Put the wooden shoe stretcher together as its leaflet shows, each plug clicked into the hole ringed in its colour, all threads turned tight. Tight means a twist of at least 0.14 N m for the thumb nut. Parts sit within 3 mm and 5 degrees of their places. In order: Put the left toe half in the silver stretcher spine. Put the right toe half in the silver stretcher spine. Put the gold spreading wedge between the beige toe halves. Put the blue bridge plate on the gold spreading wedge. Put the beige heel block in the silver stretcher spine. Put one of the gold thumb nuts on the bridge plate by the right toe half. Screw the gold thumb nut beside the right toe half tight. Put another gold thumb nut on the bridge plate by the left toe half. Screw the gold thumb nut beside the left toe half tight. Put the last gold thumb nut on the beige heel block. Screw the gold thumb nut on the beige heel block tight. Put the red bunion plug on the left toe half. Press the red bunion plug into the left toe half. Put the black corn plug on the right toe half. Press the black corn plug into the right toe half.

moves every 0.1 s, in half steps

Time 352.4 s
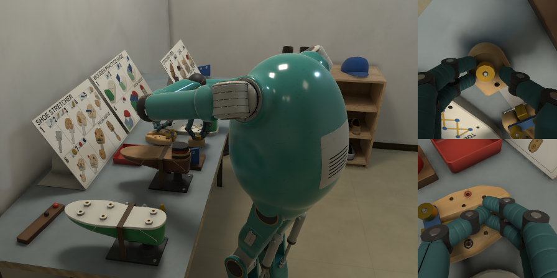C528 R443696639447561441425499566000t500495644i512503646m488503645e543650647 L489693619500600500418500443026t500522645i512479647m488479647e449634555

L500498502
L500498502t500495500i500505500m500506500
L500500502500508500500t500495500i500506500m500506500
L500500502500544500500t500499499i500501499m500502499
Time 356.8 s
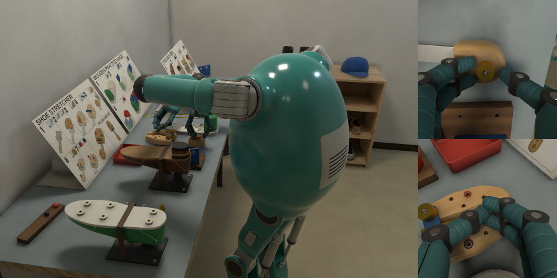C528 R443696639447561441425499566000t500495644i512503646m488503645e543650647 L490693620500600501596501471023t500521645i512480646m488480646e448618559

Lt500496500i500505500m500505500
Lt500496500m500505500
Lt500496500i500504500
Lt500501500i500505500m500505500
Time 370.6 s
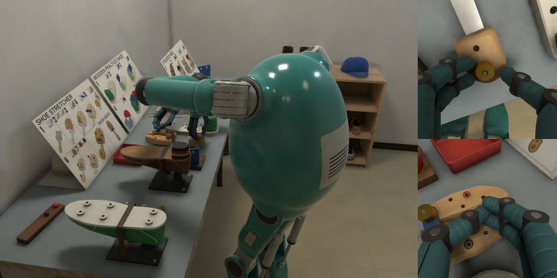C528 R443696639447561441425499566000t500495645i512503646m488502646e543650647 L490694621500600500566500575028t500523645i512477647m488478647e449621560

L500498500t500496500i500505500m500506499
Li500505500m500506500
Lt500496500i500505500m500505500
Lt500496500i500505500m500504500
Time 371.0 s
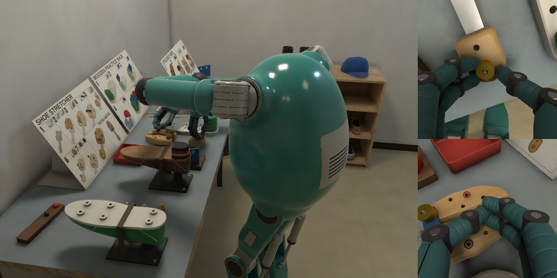C528 R443696639447561441425499566000t500495645i512503646m488502646e543650647 L490693621500600500566500575019t500519645i512482647m488484647e449621560

Li500505500m500505500
Rt500501499 Lt500496501i500500499m500500499
Lt500501500i500502499m500501499
Lt500490495i500510496m500509496
Lt500479489i500519492m500519492
Rm500501500 Lt500472484i500524489m500524489
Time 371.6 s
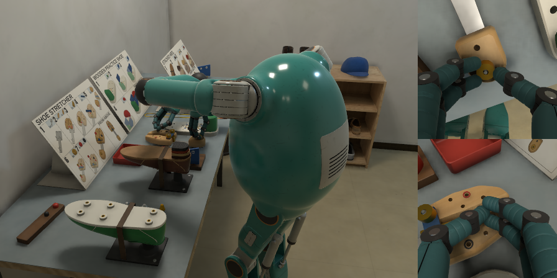C528 R443696639447561441425499566000t500494644i512503646m488502646e543650647 L490693621500600500566500575011t500515644i512485646m488487646e449621560

L500500500t500474486m500522490
Lt500476487i500524489m500520491
Lm500518491
Li500521491
hold
L498506500500506500500
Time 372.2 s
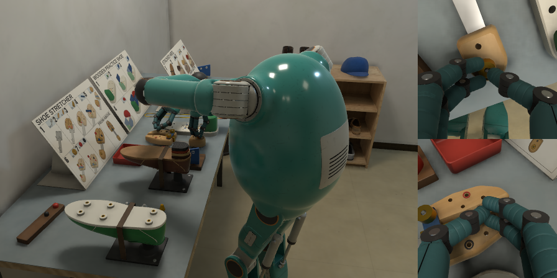C528 R443696639447561441425499566000t500494644i512503646m488503645e543650647 L490693621500600500566500575001t500508642i512488645m488492645e449621560

L498506500500534500500
L500506500500560500500
L500506500500548500500
L500506500500522500500
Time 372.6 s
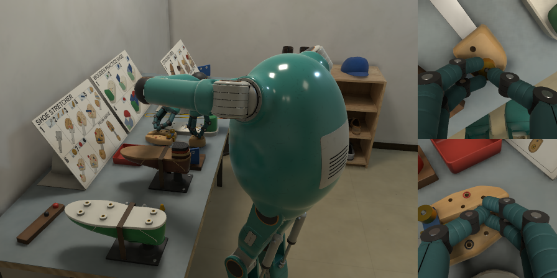C528 R443696639447561441425499566000t500494644i512503646m488503645e543650647 L490693621500600500584500554002t500509642i512488646m488492645e448620560

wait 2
Lt500481489i500521490m500517491
Lt500488494i500514494m500510495
Lt500502500i500501498m500497499
Rt500502500 Lt500513503i500492500m500488501
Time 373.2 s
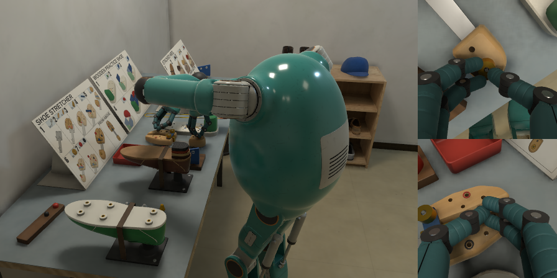C528 R443696639447561441425499566000t500494644i512503646m488503645e543650647 L491693621500600501585500552003t500509641i512486645m488491644e448620560

Lt500515504i500491501m500486502
Lt500517505i500491502m500485503
Lt500518505i500496501m500494501
Lt500511503
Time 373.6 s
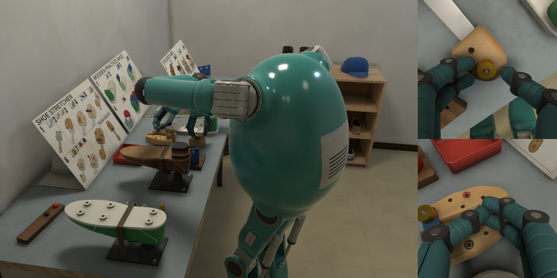C528 R443696639447561441425500566000t500495645i512503646m488503645e543650647 L491694621500600500586500551032t500526646i512478647m488477647e448620560

Lt500500501m500501500
Lt500496500
L498498500t500495499
L498486500
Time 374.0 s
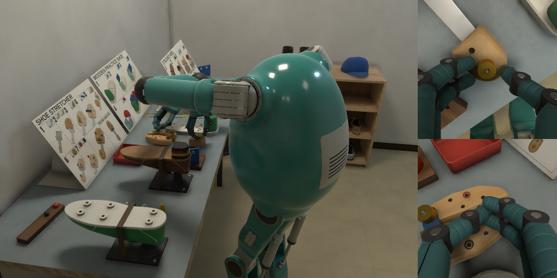C528 R443696639447561441425499566000t500495645i512503646m488503645e543650647 L490693621500600500586500551029t500524646i512478647m488478647e448620560

Rt500501499 L500474500
L500470502
L500474502
L500486500
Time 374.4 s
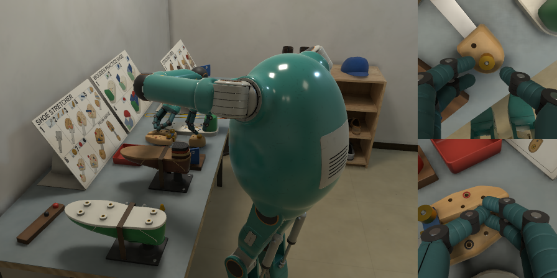C528 R443696639447561441425499566000t500495644i512503646m488503645e543650647 L490687621500600500586500551028t500523646i512478647m488478647e448617560

hold
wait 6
Lt500502501i500498501m500498501
Lt500515505i500485504m500485504
Lt500532505i500467504m500468504
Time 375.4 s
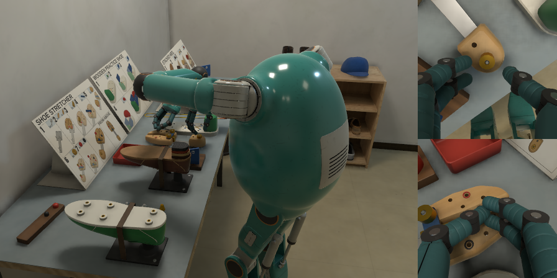C528 R443696639447561441425499566000t500495644i512503646m488503645e543650647 L490687621500600500586500551044t500531649i512470649m488470650e448616560

Lt500546499i500460500m500455499
Lt500535496i500463496
Lt500521495i500476495m500476495
Lt500511497m500489497
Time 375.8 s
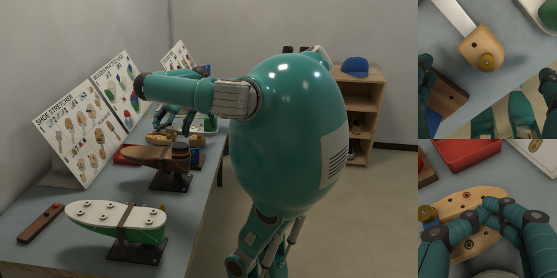C528 R443696639447561441425499566000t500495644i512503646m488503645e543650647 L490687621500600500586500551126t500572647i512429647m488429648e448616560

Lt500506498
Lt500503499
R502502502t500502500 L498488500506496497500t500491500i500509500m500508500
R502496502 L498462500518488494500t500487500i500512500m500512500
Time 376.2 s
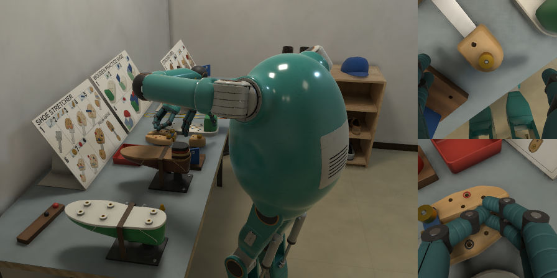C528 R443696639447561441425500566000t500495645i512503646m488503645e543650647 L490685621501600504585497553122t500571646i512432647m488431647e447616559

R502486502 L489436495527478491500t500488500i500512500m500511500
R500472500m500499500 L481420488537472488500t500491499i500511499m500510499
R502460500500504500500t500501499 L464422478541468488500t500493500i500512500m500510500
R504448500500512500500 L442434464543468486500t500494500i500512500m500511500
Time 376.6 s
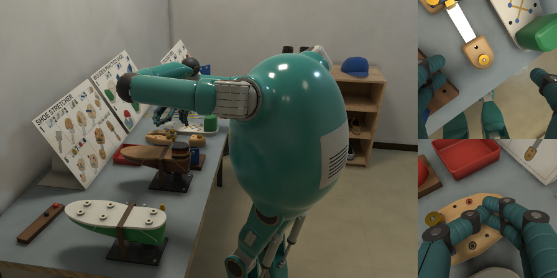C528 R444689639446562443427499568000t500495645i512503646m488504646e546650649 L485669618506595532571474566095t500558646i512447646m488445647e438611543

R521442510502520498500e556510541 L423452453543466488500t500494500i500513498m500511500
R545434524502526498500 L410466449541464490500t500493500i500512494m500511498
R570436535500528500500 L406476447539466492500t500493500i500513488m500511493
R583448544498530500500 L402484447536466494500t500492499i500513486m500512487
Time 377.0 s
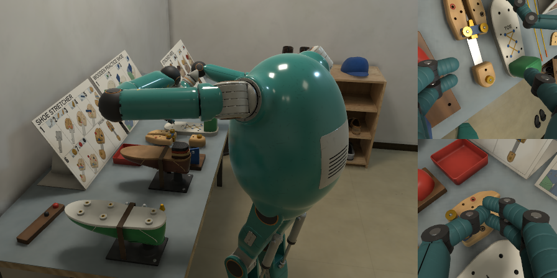C528 R454676645436562455442499581000t500495644i512503646m488504646e562652659 L465661608501580560550448569072t500551646i512464638m488460643e432611509

R587458548498530498500 L402490445530466497500t500491497i500511490m500512486e517488370
R589464549500530498500 L400494446526468499500t500491493i500510495m500511490e525480387
R589466549500532498500 L402494445522470500500t500490490i500509499m500511496e530478400
R589468549500532500500 L404496443518470500500t500487487i500505500m500510499e532476416
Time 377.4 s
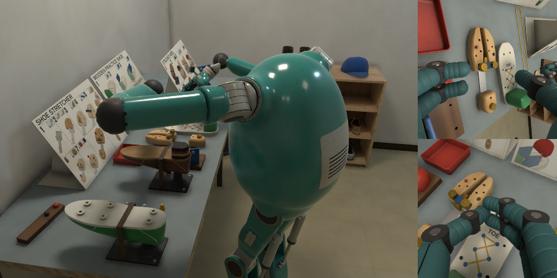C528 R473667657427563472463499593000t500495644i512503646m488504646e584653667 L444659597486568572533434568046t500538637i512476631m488474631e437608484

R590468551500530500500 L405496439512468499500t500489490i500505500m500505500
R590474551500530498500 L407500435508468497500t500492494i500504500m500505500
R588470552500530498500t500502500 L409496435506470499500t500494498
R588474552500530498500 L415500430504470498500t500495500
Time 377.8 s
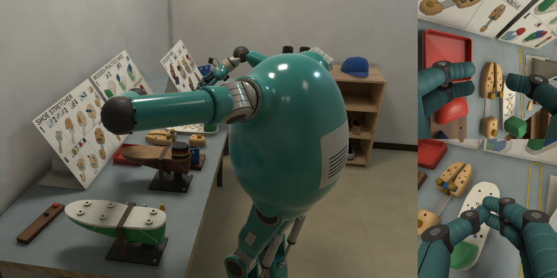C528 R492661668423563489485499599000t500495645i512503646m488504646e605651669 L424658583471564571516430570030t500527629i512480631m488480631e444601471

R590474551500530498500 L418500426502470496500t500493501
R590474551500532498500 L420500422502470496500t500495499i500502499m500502499
R590476551500532498500t500501499 L424502419502470496500t500497500i500500499m500501500
R588480552500530500500i500499500 L427502415502470496500t500498499i500503499m500503499
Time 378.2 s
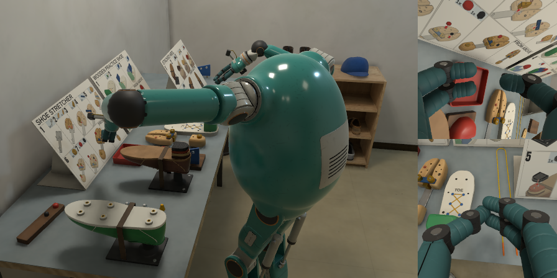C528 R512655680423563507509500600000t500495645i512503646m488504646e624645667 L407659566458564564497429570023t500521629i512481630m488481631e451593463

R577484547500526500500 L431504412501470494500t500499500i500499500m500499500
R560490536500520498500i500498499 L435506410499468490500m500499500
R538496522500514498500i500498499 L439508410496466484500
R515500511t500502499 L441508409494466479500
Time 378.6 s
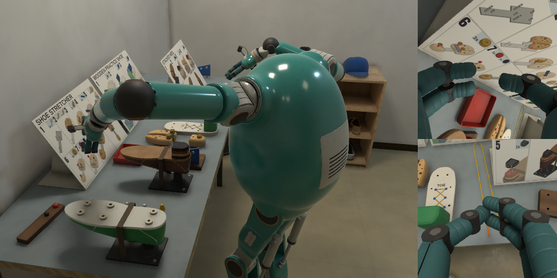C528 R524653687425564517522500597000t500495645i512503646m488504646e636641663 L392660547451569552474431567023t500521629i512481630m488481630e456586459

L441512407489466475500
L441518407487466469500
L443524411484464463500
L446532421484464459500
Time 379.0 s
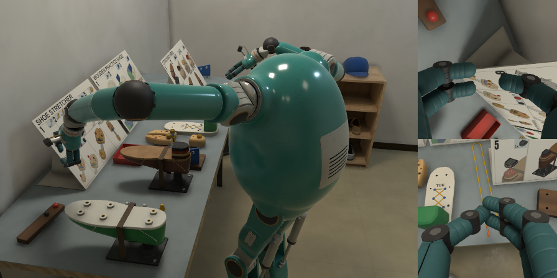C528 R524653687425564517522500597000t500495644i512503646m488504646e636641663 L379665526458585532442448563023t500520629i512481630m488481630e456587460

L453546430484464457500
R500500500e500498500 L460564444484464457500e450562541
Re502496500 L472578461484466459500
L482586478482468460500
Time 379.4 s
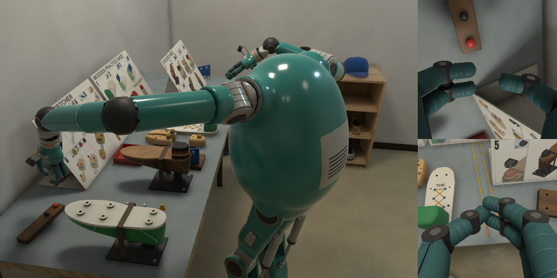C528 R524653687425564517522500597000t500495644i512503646m488504646e637640663 L372677516478596515418473551023t500520629i512481630m488481630e446600468

L493588489482470462500
L498574498483476470500
L500550500486484481500
L500522500493492493500
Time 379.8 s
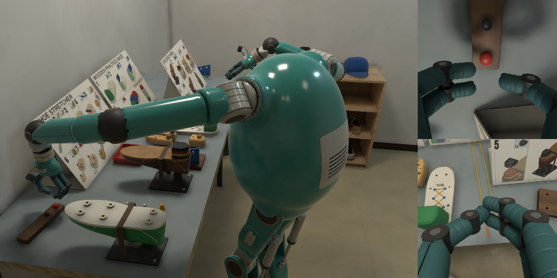C528 R524653688425564517522500597000t500495644i512503646m488504646e637640663 L372693514500600501407500537023t500520629i512481630m488481630e438614483

hold
hold
hold
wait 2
R500502500
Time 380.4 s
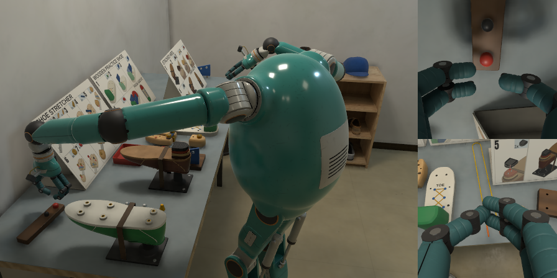C528 R524653688425564517522500597000t500495644i512503646m488504646e637640663 L372693514500600501407500537023t500520629i512481630m488481630e437614483

hold
R498500502
hold
R500500500
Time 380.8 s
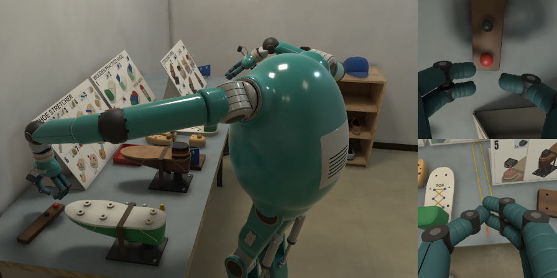C528 R523654688425564517522500597000t500495644i512503646m488504646e636640663 L372693514500600501407500537023t500520629i512481630m488481630e437614483

L500502500
L500516498
L500530496
L500540496
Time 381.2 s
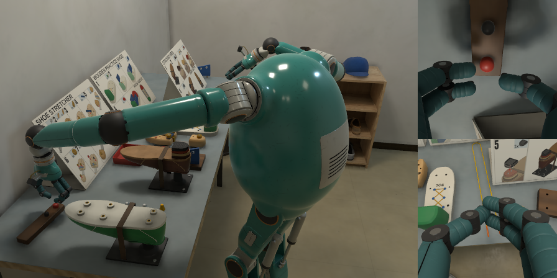C528 R523654688425564517522500597000t500495644i512503646m488504646e637640663 L372697514500600501407500537023t500520629i512481630m488481630e437616484

L500542496498500500500
L500538498
L498528500
L500516500
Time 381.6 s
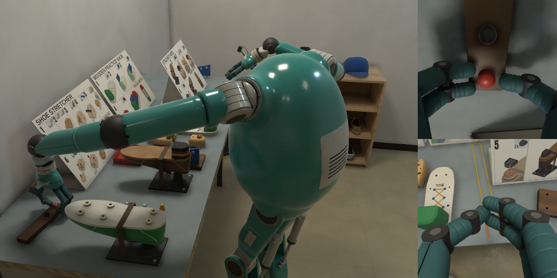C528 R524654688425564517522500597000t500495644i512503646m488504646e637640663 L372704514500600500407500537023t500520629i512481630m488481630e437621486

hold
Li500500501
Lt500500501
hold
L500504500m500499501
L500502500
L500500500t500501501i500500501m500499501
hold
Li500499501m500499501
L502502500
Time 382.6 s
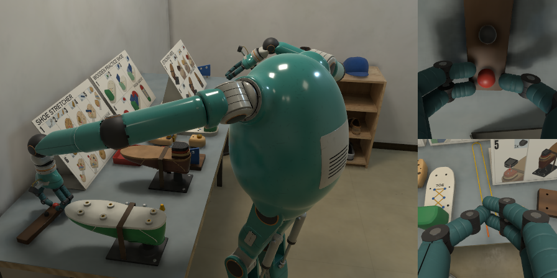C528 R524654688425564517522500597000t500495644i512503646m488504646e637640663 L372704514500600500407500537023t500520630i512481631m488480631e437621486

L502504500
Li500499501
L500504500
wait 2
Lt500495500i500505500m500505500
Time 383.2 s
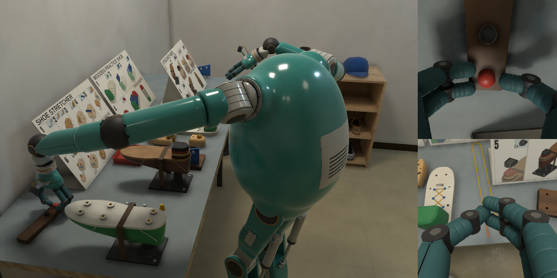C528 R524654688425564517522500597000t500495644i512503646m488504646e637640663 L372704514500600500407500537023t500521630i512481631m488480631e437621486

hold
Li500505500m500505500
Lt500497500i500505500m500505500
Li500505500m500505500
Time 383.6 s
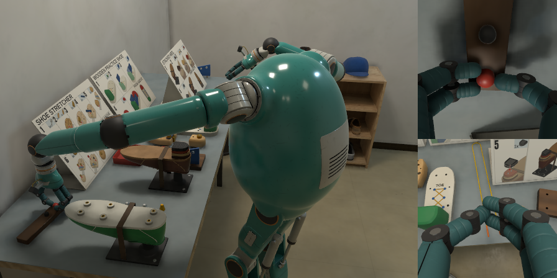C528 R524654688425564517522500597000t500495644i512503646m488504646e637640663 L372704514500600500407500537012t500516629i512486630m488486630e437621486

Lt500502500i500502500m500505500
Lt500501500m500500499
Lt500498499i500501499m500501499
Lt500497498i500501499
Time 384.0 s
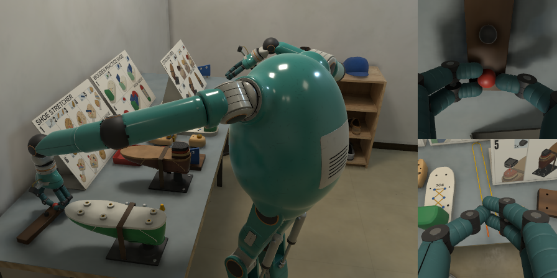C528 R524654688425564517522500597000t500495644i512503646m488504646e637640663 L372704514500600500407500537012t500516629i512487630m488488630e437621486

Lt500496499i500502500m500502500
Li500502499
hold
hold
L500502500
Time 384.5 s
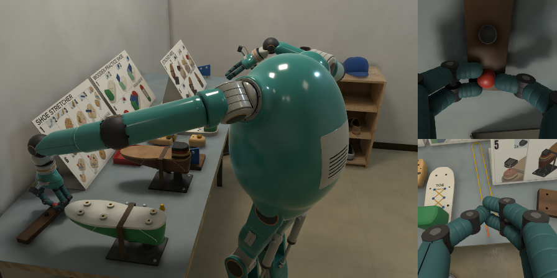C528 R524654688425564517522500597000t500495644i512503646m488504646e637640663 L372704514500600500407500537011t500515629i512487630m488488630e437621486

L500500500
hold
L500498500
hold
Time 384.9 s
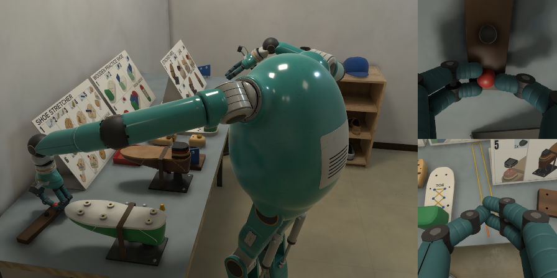C528 R523654688425564517522500597000t500495644i512503646m488504646e637640663 L372704514500600500407500537011t500515629i512487630m488488631e437621486

hold
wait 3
L502500498
hold
hold
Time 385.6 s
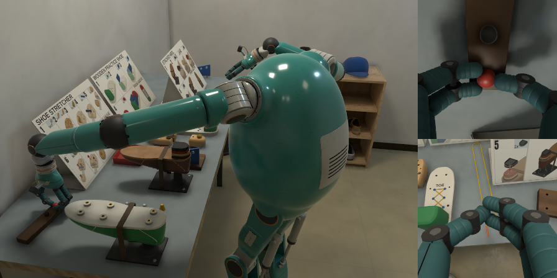C528 R523654688425564517522500597000t500495644i512503646m488504646e637640663 L372703513500600500407500537011t500515629i512487630m488487631e437620486

Lt500498499i500503499m500503498
hold
L500500500
L500496500
